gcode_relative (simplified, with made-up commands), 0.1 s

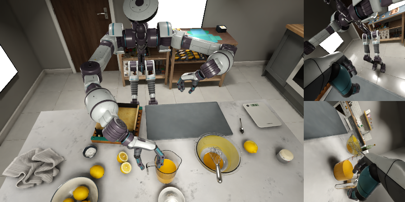R 1041 -15 122, 50 15 -85, -7 99 13, 56, tips 21 20 153, 30 97 155, 6 97 155. L 576 272 179, -1 -1 -100, 65 76 -1, 31, tips 21 -32 153, 30 -83 155, 6 -83 154. Base. Camera 1417 -45 913, -72 7 -70, 10 100 0

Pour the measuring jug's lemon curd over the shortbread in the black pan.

T1 G91 G1 X0.1 Y-0.1 Z-0.5 A0.0 B0.0 C0.0 S56.2
T2 G91 G1 X0.0 Y0.0 Z0.0 A0.0 B0.0 C0.0 S30.5
